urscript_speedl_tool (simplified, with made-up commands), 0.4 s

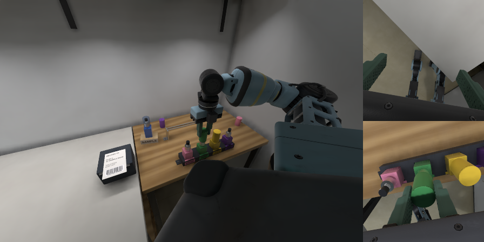R 92 324 387, 0 100 0, 92 0 39, 32. L -330 189 -35, 0 100 0, 54 0 84, 110. Head -57 34. Camera 461, 0 57 82, 100 0 0

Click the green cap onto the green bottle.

right: speedl(in_tool([0.000, 0.000, 0.058, 0.00, 0.00, 0.00]), a=5)
right: rq_move(204)
left: speedl(in_tool([0.000, 0.000, 0.000, 0.00, 0.00, 0.00]), a=5)
left: rq_move(0)
set_head([0.00, 0.00])
